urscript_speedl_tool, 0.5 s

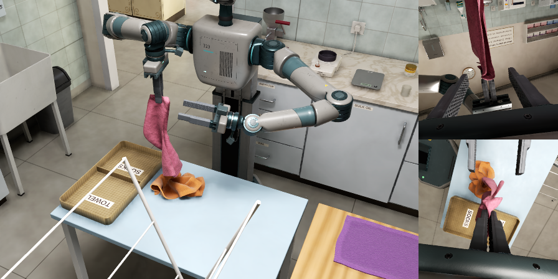R -183 808 1352, 0 100 0, -24 1 -97, 5. L -92 839 1328, -97 -16 16, -16 1 -99, 81. Base. Camera 2092, 0 59 81, 100 0 0

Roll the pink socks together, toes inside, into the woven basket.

speedl(in_tool([0.052, -0.003, 0.000, 0.00, 0.00, 0.00]), a=5) # right
rq_move(255) # right
speedl(in_tool([0.011, -0.010, 0.141, 0.08, 0.00, 0.00]), a=5) # left
rq_move(146) # left
set_base([0.000, 0.000, 0.000])
